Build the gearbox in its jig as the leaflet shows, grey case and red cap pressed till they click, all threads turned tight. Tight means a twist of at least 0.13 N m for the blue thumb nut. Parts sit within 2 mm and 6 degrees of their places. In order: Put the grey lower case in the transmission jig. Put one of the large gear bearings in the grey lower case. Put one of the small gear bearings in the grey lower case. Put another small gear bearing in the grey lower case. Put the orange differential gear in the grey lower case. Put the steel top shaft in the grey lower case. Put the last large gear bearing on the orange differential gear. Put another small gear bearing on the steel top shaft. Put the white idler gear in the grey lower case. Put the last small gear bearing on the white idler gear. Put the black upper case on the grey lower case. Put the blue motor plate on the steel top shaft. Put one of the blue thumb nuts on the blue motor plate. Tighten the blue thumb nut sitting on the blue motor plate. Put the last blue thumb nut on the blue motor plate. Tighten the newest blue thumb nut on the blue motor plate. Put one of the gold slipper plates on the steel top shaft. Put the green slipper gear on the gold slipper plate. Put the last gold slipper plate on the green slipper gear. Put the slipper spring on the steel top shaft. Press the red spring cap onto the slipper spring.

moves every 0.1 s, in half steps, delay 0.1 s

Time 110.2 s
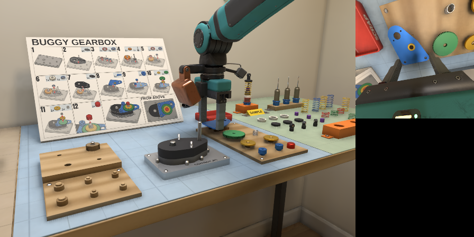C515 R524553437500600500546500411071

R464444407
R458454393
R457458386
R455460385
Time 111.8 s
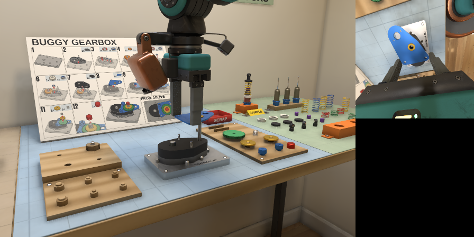C515 R504536388500600500545500411071

R503506499
R503514499
R501522498
R501526498
R501530498
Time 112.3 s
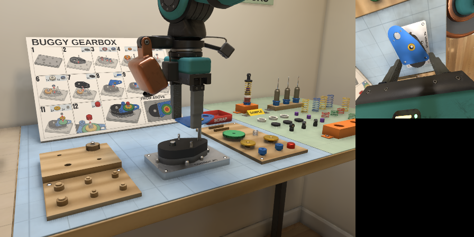C515 R504538388500600500545500411071

R500530500
R501532498
R501532498
R501528498
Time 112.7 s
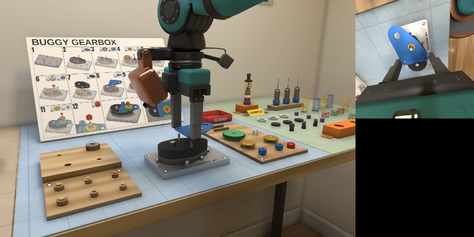C515 R504544388500600500545500411071

R500522500
R500514500
hold
hold
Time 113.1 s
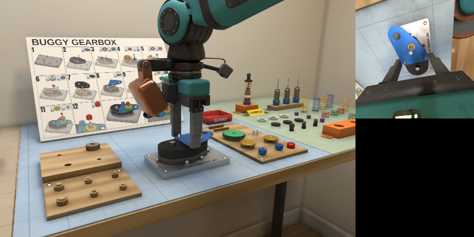C515 R504548388500600500545500411071

hold
R503500499500502500510
R503498499500502500505
hold
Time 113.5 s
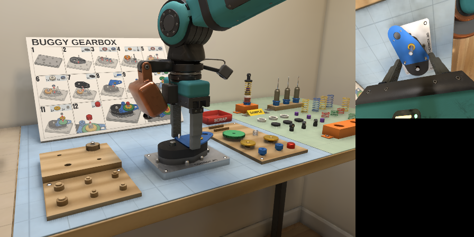C515 R504548388500600500544500410080

hold
R501490498
R501478498
R503462499500492500500
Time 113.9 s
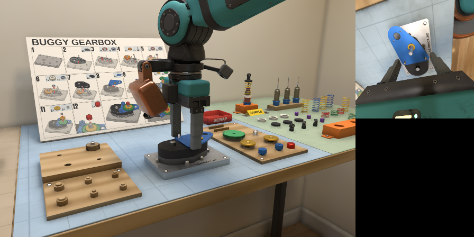C515 R504548388500600500544500410076

R507444499500478500500
R517438502500464500497
R529442502500456500500
R545458504500452500491
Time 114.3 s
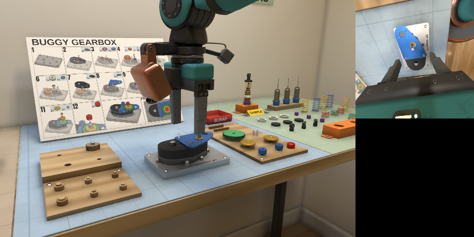C515 R506539389500600500556500417073

R560472506500452500500
R573490509500452500492
R582502510500452500500
R587512510501452499493
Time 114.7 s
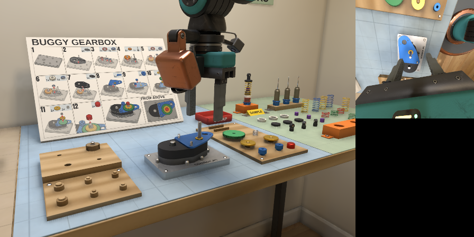C515 R516535390500600500577500436058

R591516510502452499500
R594518511502452499492
R597520511500452500500
R592524511500452500493
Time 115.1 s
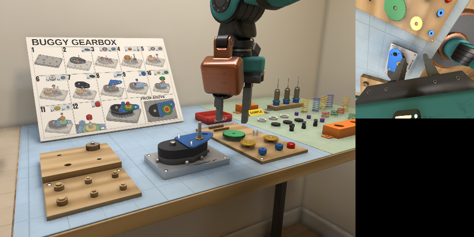C515 R531538392500600500591500460043

R584530510501452497500
R570540509501452497492
R553548506501452498500
R535550502500460498500
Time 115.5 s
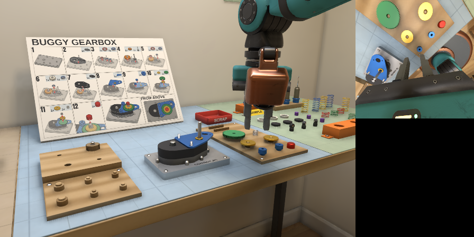C515 R544544394500600500599500487028

R518544500500474500500
R508532500500486500500
hold
hold
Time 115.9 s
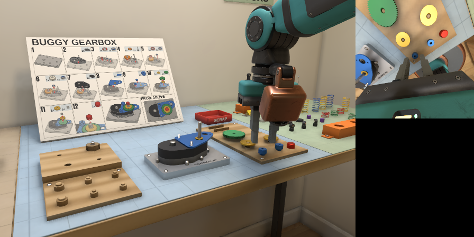C515 R547551394500600500600500502028

hold
hold
R502510500
R502522500
R502530500
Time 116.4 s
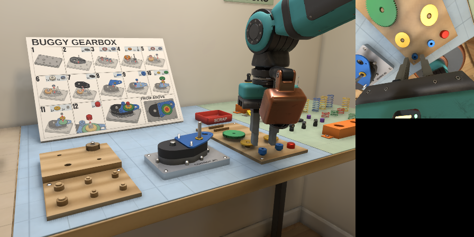C515 R547552394500600500600500502028

R500528500
R502520498
hold
hold
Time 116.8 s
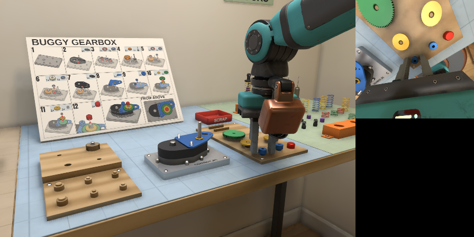C515 R547557394500600500600500502028

R500498498500500500472
hold
hold
hold
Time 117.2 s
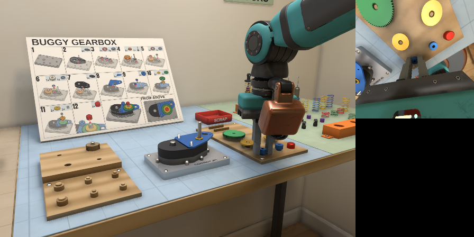C515 R547557394500600500600500502016

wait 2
R500488500500498500500
R496476500500494500500
R480456499502488500500
R458442499502480500500
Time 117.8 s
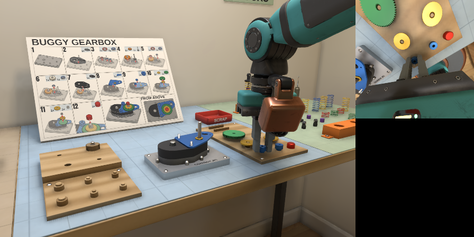C515 R547555394500600500600500504016

R430434498500476500500
R406436498500474500500
R391440499498472500500
R385444498500472502500
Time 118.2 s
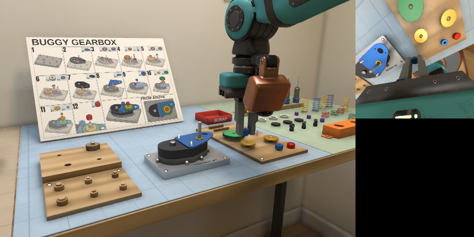C515 R535544394501600500598499518016

R382444497500470502500
R381448498500470502500
R384462498499468502500
R393486498499466502500
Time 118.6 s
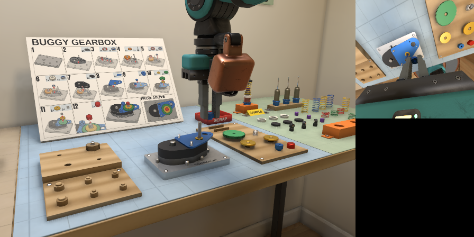C515 R515536394501600500594499534016

R419518499499468502500
R448544499499472502500
R474552498499480502500
R492542498
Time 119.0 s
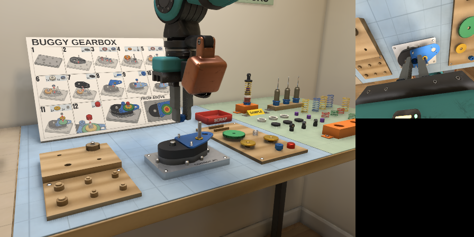C515 R502539394500600500586500550016

R498524499
hold
hold
hold
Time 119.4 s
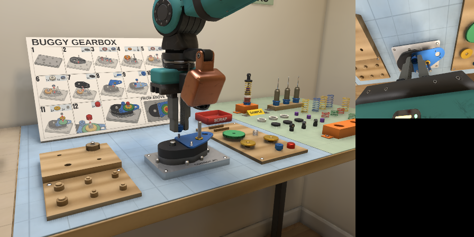C515 R501543394500600500585500553016

hold
R501504498
R501510498
R501516498
R501516498
hold
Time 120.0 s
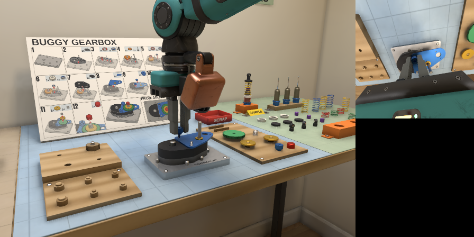C515 R501545394500600500585500553016

hold
hold
R501502498500546500500
R501502498500592500500
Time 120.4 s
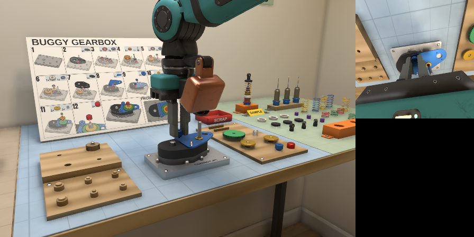C515 R501546394500600500585500553016

R501502498500628500500
R503502499500640500500
R502502498500644500500
R502502498500644500500
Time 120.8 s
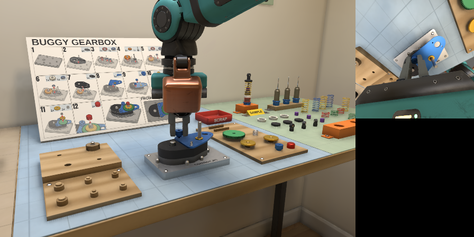C515 R501546394500600500600500495016

R502502499502644499500
R502502499503644501500
R502502499503644500500
R503502500502644501500
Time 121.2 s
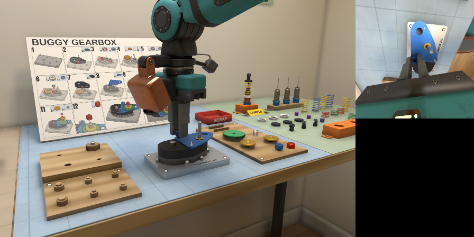C515 R501546394500600500564500423016

R503502499500646500500
R502502499500646500500
R502500498500646500500
R504500497502644500500
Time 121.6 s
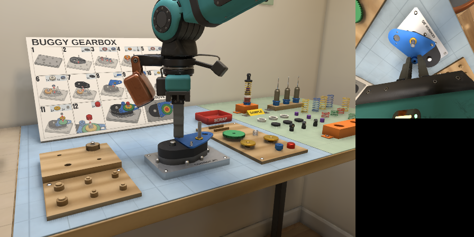C515 R501546394500600500486500401016

R503500497500644500500
R503500498500644500500
R503500497500644500500
R502500497500644500500
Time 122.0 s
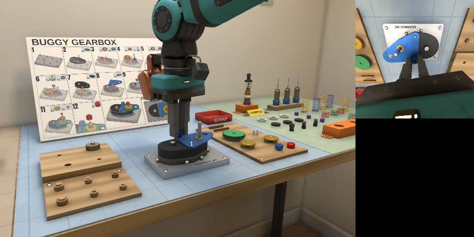C515 R501546394500600500418500443016

R503500497500646500500
R503500496500646500500
R502500498500646500500
R501500498500644500500
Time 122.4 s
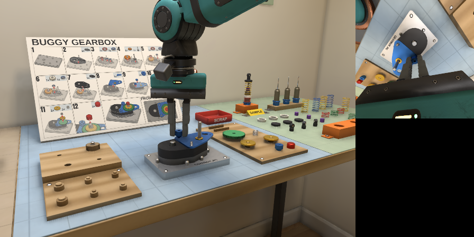C515 R501546394500600500403500523016

R501500497500644500500
R502500499500644500500
R501500498500644500500
R501500498500646500500
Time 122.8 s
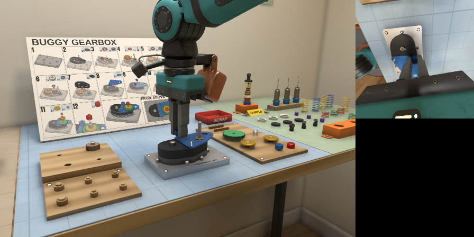C515 R501546394500600500451500587016

R501500498501646498500
R502500498500638500500
R502500498500598500500
R501500497500554500500
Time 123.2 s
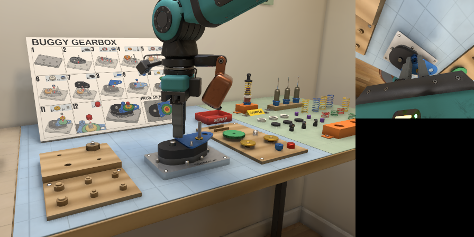C515 R501546394500600500531500595016

hold
hold
hold
hold
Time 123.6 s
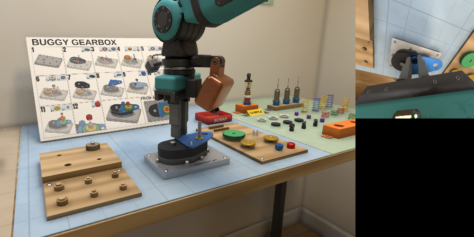C515 R501546394500600500553500585016

R502500499500454500510
R502500499500406500507
R502500499500370500500
R501498497500360500500
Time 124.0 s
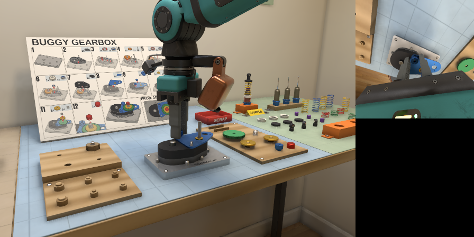C515 R501547394500600500534500594023

R502498498500358500500
R502498498500356500500
R501498498500356500500
R501498498502356501500
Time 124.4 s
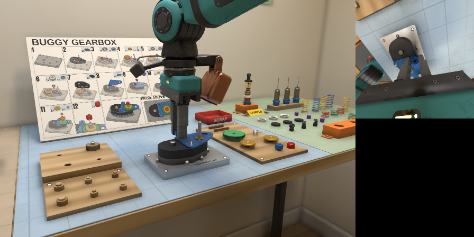C515 R501547394500600500454500589023

R501498498502356501500
R502496499500356500500
R502498499500356500500
R500498500500356500500
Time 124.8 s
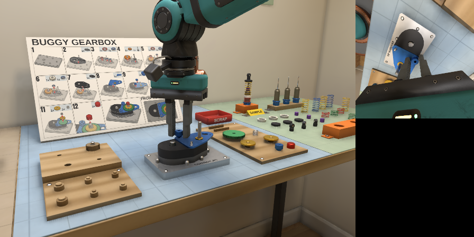C515 R501547394500600500403500526023

R502498500500356500500
R502498498500356500500
R503498499500356500500
R501498498499356502500
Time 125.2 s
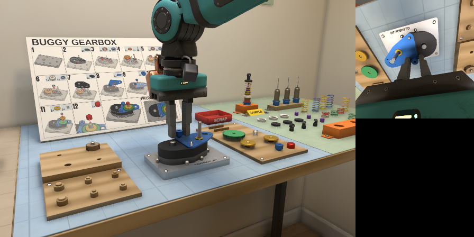C515 R501547394501600500416501446023

R501498499499356501500
R502498499500356500500
R502498499500356500500
R500498500500356500500
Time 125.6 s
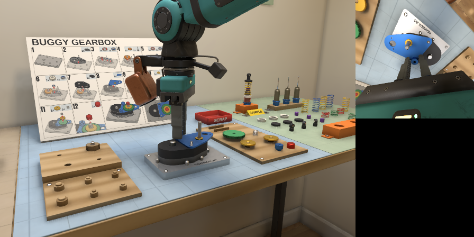C515 R501547394500600500484500401023

R500498500500356500500
R501498498500356500500
R501498498498356499500
R501498498498356499500
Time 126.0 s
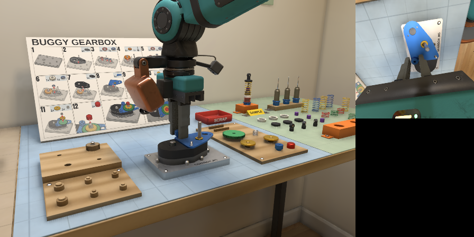C515 R501547394500600501563500422023

R502498499499356498500
R502498499500356500500
R502498499500356500500
R502498500500370500500
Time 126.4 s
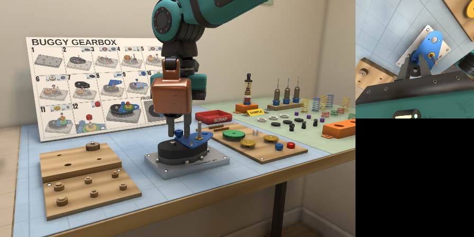C515 R501547394500600500600500494023

R500498498500448500500
R501498498500538500477
R501498498500606500500
R503498499500634500500
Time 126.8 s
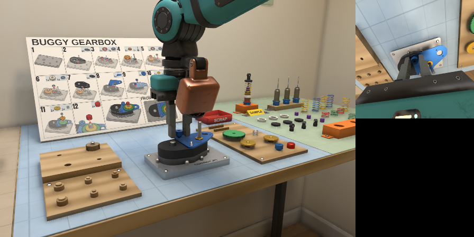C515 R501547394500600500594500534019

R502498500500642500500
R502498500500644500500
R502498500500644500500
R502498499500644500500
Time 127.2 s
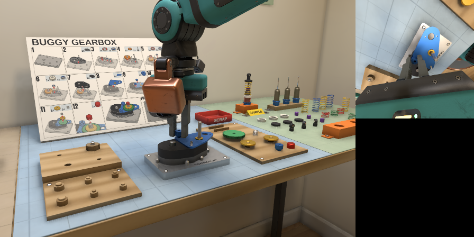C515 R501547394500600500590500457016

R502498499500644500500
R503498500500644500500
R503498499500644500500
R504496499500644500500
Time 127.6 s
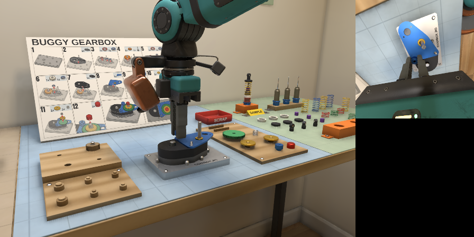C515 R501547394500600500529500404016

R504496498500644500500
R504496498500646500500
R503496497500646500500
R503496498500644500500
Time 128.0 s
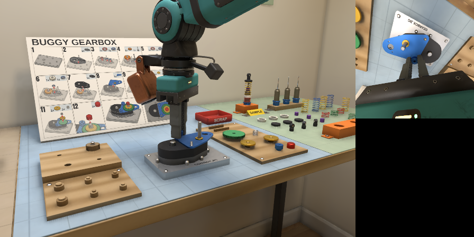C515 R501547394500600500449500414016

R503496497500644500500
R502496497500644500500
R503496497500644500500
R503496496500644498500
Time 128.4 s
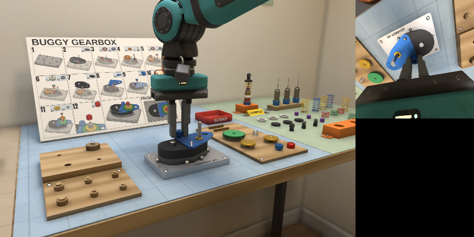C515 R501547394499600500402499481016

R502496496500644498500
R502496498500644498500
R501496497500644500500
R502496496500644500500
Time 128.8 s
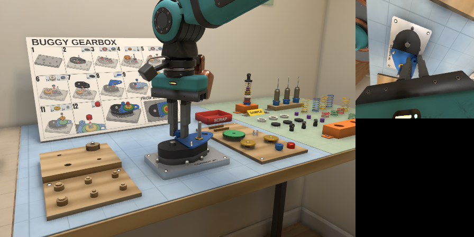C515 R501547394500600501420500560016

R503496497500644500500
R501496498499644502500
R501496498499644502500
R500496498500638502500
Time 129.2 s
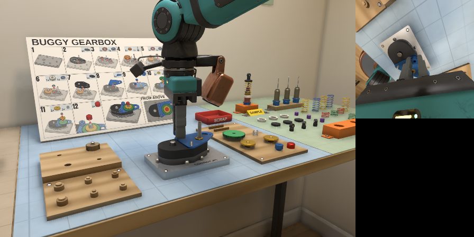C515 R501547394500600500491500600016

R500496498500598500500
R501496497500554500500
hold
hold
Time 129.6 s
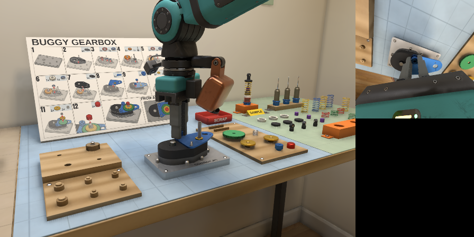C515 R501547394500600500551500586016

hold
hold
R502496499500454500510
R502496499500406500507
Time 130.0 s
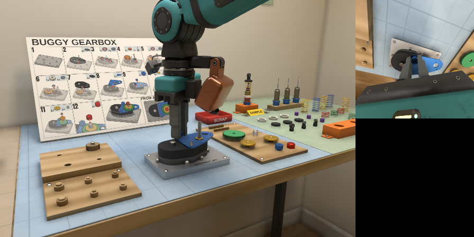C515 R501547394500600500552500585016

R502496499500370500500
R500498500500360500500
R500498498500358500500
R500498498500356500500
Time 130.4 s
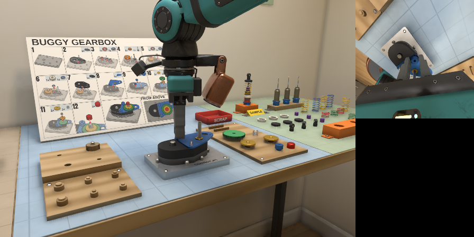C515 R501546394500600500484500599023

R501498498500356500500
R501498498500356500500
R501498498500356500500
R502498499500356500500
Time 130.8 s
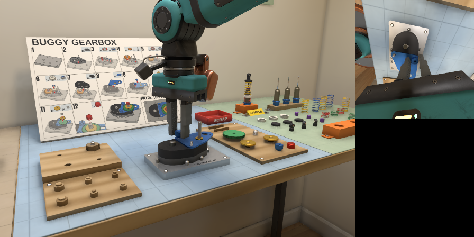C515 R501547394500600500416500554023

R502498499500356500500
R502498499500356500500
R502498500500356500500
R502498498500356500500
